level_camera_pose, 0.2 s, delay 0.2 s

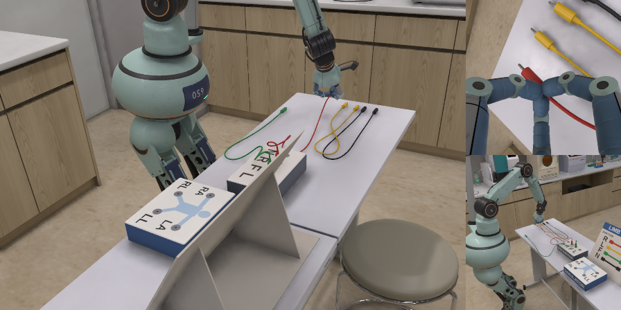R 299 628 1487, 25 87 43, -45 50 -74, 2, tips 0 -9 129, 9 2 133, -8 2 133. Base. Camera 1417, -3 49 87, 100 6 0
R575657622525587543455550426002t500500500i500500500m500500500 B500500500

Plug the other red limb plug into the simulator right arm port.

R559646606514596523449527418000t500502499i488496492m512496492
